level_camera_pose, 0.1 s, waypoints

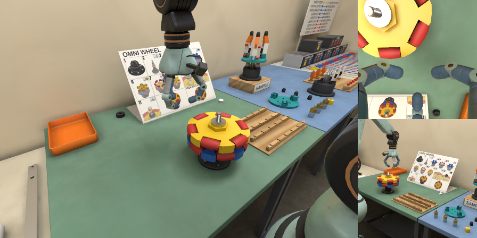R -3 208 437, 1 100 2, -100 2 -6, 48, tips 0 -32 133, 28 16 133, -28 16 132. Base. Camera 376, -1 51 86, 100 2 0
R499552359501600502400502494048t500500500i500500500m500500500 B500500500

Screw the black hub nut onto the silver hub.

R490552362501600504400501501047m501500500 B499500500
